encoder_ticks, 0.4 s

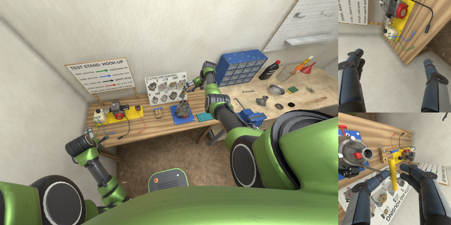R joints 18 50 40 13 -95 -110, 699 -283 1147, -4 81 -58, -2 58 81, 22, tips 0 -20 145, 12 19 147, -12 19 147. L joints 26 -15 135 0 -109 0, 425 384 1148, 69 33 -65, -58 -28 -76, 126, tips 0 75 145, 12 -74 147, -12 -74 147. Torso joints 842. Base. Head -12 58. Camera 102 -15 1833, 52 -11 -85, -21 -98 0
2252,2621,2499,2199,964,796,22,0,-20,145,12,19,147,-12,19,147,2341,1873,3580,2049,804,2047,126,0,75,145,12,-74,147,-12,-74,147,842,0,0,2048,1912,2709

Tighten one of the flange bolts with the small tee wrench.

2247,2621,2486,2199,979,797,0,0,-11,145,12,8,146,-12,13,146,2340,1873,3580,2049,804,2047,126,0,75,145,12,-74,147,-12,-74,147,842,0,0,2048,1912,2709
